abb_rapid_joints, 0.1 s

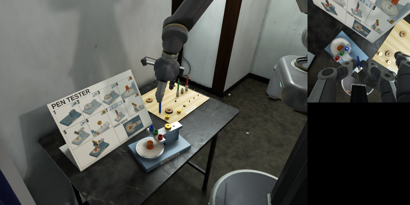R joints -9 32 6 113 -22 30 103, 592 111 246, 18 -1 -98, 8 -100 3, 4, tips 0 -15 175, 30 100 175, 0 13 178, -30 95 176. Torso joints 872. Base. Camera 368 853 745, 27 -78 -57, -95 -32 -1
MoveAbsJ [-8.8,31.8,5.5,113.1,-21.5,30.0,102.7], vmax, fine, tool0;
g_MoveTo 4.2;
Set_thumb [0.0,-14.9,175.5];
Set_index [30.3,99.6,174.8];
Set_middle [0.0,12.6,177.8];
Set_ring [-30.3,95.5,175.9];
Set_torso [872.2];
Set_base [0.0,0.0,0.0];

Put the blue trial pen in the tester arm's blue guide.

MoveAbsJ [-10.9,34.8,7.0,108.5,-22.2,31.8,100.1], vmax, fine, tool0;
g_MoveTo 0.0;
Set_thumb [0.0,-4.4,170.9];
Set_index [30.3,99.4,174.9];
Set_middle [0.0,-4.6,170.4];
Set_ring [-30.3,95.6,175.9];
